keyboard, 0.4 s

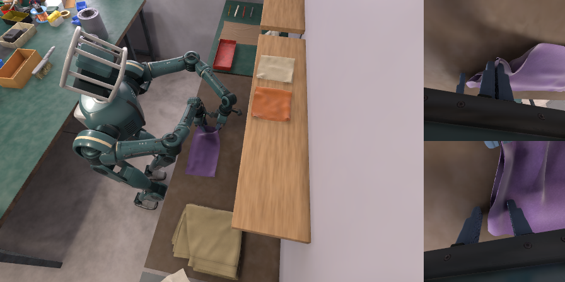R -42 1134 803, 24 97 -4, -17 0 -99, 41. L 34 1086 766, -25 96 -12, -16 -16 -97, 2. Base. Camera 1929, 0 85 53, 100 0 0

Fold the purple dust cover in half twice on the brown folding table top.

R> a1 r1 s1 x5 L> x2
